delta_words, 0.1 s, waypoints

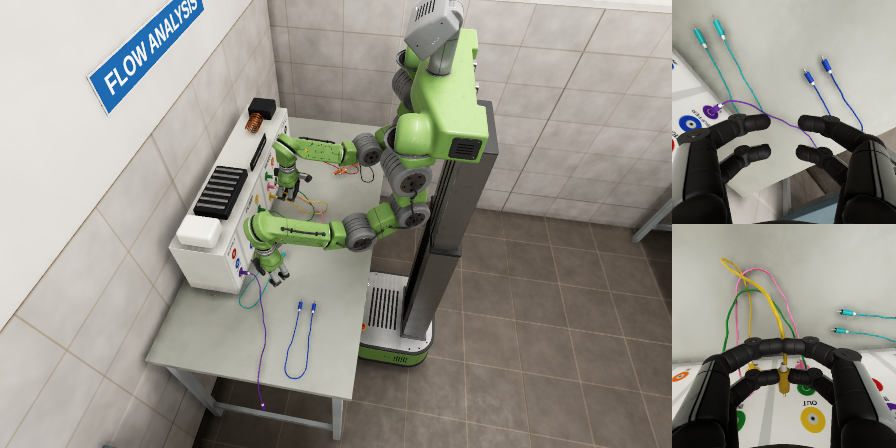R -177 1096 1023, -4 100 2, -24 1 -97, 0, tips 19 -6 131, 18 4 131, -18 10 130, -18 -12 130. L -206 1084 659, 0 100 0, 71 0 -70, 26, tips 18 21 130, 18 -21 131, -18 -22 131, -18 21 130. Base. Camera 1284, 0 78 63, 100 0 0

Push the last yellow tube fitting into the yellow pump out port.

R left 48 down 16 near 28 ccw 4t500526474i500462455m500463463r500538462 L right 1 cw 1t500500500i500500500m500500500r500500500 B500500500
